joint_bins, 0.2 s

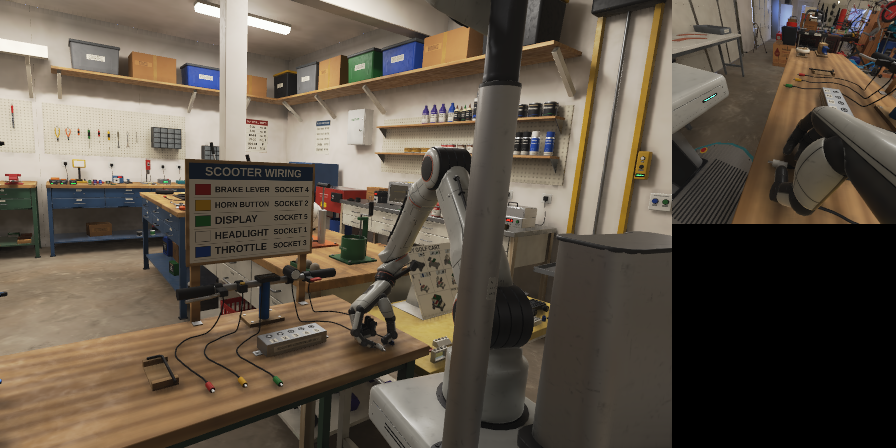R joints 11 35 105 -123 -92 97, 436 21 7, -47 -5 -88, -5 100 -3, 11, tips 24 43 155, 25 90 157, 9 62 105, -14 57 94, -30 55 85. Torso joints 512. Camera -478 556 522, 91 -38 -16, -38 -92 5

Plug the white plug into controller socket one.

127 129 129 129 131 128 20 128 128 128 128 128 128 128 128 128 128 128 128 128 128 128 128
